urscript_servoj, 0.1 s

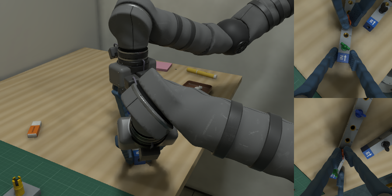R joints 51 -2 -31 64 149 141 -146, 627 -56 842, 0 0 -100, -84 -54 0, 4. L joints 45 13 -35 68 95 -101 -29, 624 24 820, 2 -58 -81, -100 -3 0, 24. Camera 686 507 1207, -14 -88 -46, -99 15 1
servoj([0.8928, -0.0426, -0.5390, 1.1113, 2.6012, 2.4567, -2.5548]) # right
rq_move(246) # right
servoj([0.7928, 0.2187, -0.6125, 1.1879, 1.6625, -1.7595, -0.4998]) # left
rq_move(205) # left

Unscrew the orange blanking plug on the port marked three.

servoj([0.9255, 0.0067, -0.6364, 1.1135, 2.7545, 2.4068, -2.9779]) # right
rq_move(199) # right
servoj([0.7914, 0.2193, -0.6118, 1.1899, 1.6625, -1.7578, -0.4997]) # left
rq_move(255) # left
